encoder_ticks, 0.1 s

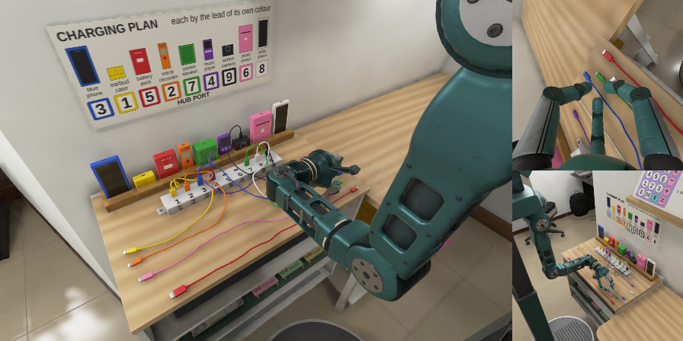R joints 1 -7 91 -88 -83 -84, 358 -220 59, 9 -73 -68, -7 68 -73, 22, tips 0 -19 152, 17 10 152, -17 10 152. Torso joints 752. Base. Camera 10 283 592, 61 -42 -67, -55 -83 1
2058,1973,3085,1048,1109,1090,22,0,-19,152,17,10,152,-17,10,152,752,0,0,2048

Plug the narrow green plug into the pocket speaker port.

2058,1973,3067,1033,1115,1101,22,0,-19,152,17,9,152,-17,10,152,752,0,0,2048
